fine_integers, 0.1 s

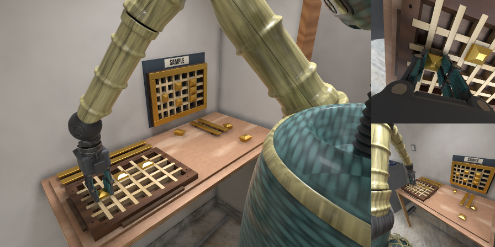R 658 47 56, 1 0 -100, -22 -97 0, 33. Camera 96 336 533, 55 -73 -41, -81 -59 -3
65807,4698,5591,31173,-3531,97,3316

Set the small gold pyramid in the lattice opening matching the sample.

65796,4690,5351,31177,-3536,114,33
